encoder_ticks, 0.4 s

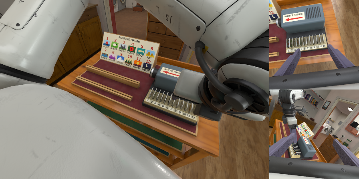R joints 25 33 35 122 -66 93 -45, 379 -229 356, 37 92 -7, 86 -32 41, 128. L joints 122 13 -97 123 -91 90 121, 390 33 191, 52 12 -85, 23 -97 0, 90. Torso joints 279. Base. Head 39 49. Camera 131 49 465, 51 41 -75, 63 -78 0
2328,2424,2445,3441,1298,3101,1538,128,3432,2192,944,3446,1011,3075,3430,90,279,0,0,2048,2489,2602

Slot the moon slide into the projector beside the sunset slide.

done
